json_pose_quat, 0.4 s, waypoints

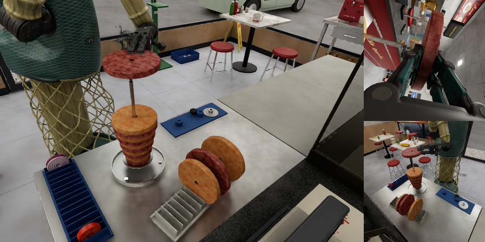R 655 -256 448, 39 -92 -4, 1 -4 100, 20. Camera 1090 -872 744, -31 73 -60, 90 42 5
{"arm": {"position": [0.655, -0.256, 0.448], "rotation": [0.680, 0.706, 0.141, 0.143], "gripper": 0.020}}

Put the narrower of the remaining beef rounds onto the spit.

{"arm": {"position": [0.653, -0.273, 0.436], "rotation": [0.689, 0.695, 0.147, 0.143], "gripper": 0.012}}
